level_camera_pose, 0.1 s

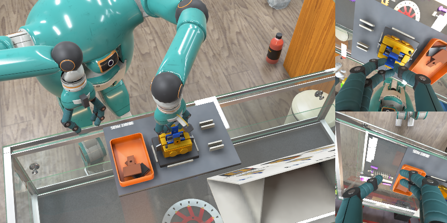R -230 906 626, 3 99 -13, 79 5 61, 36, tips 0 -27 146, 12 26 147, -12 26 146. L 7 936 636, 6 98 21, -79 17 -59, 2, tips 0 11 145, 12 -18 147, -12 1 141. Camera 1054, -1 81 59, 100 1 0
R442727407503599487579505561036t500500500i500500500m500500500 L502734409506598521421517441002t500500500i500500500m500500500

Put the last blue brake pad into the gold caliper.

L502735409506598520421517441000t500485493i500525489m500501499
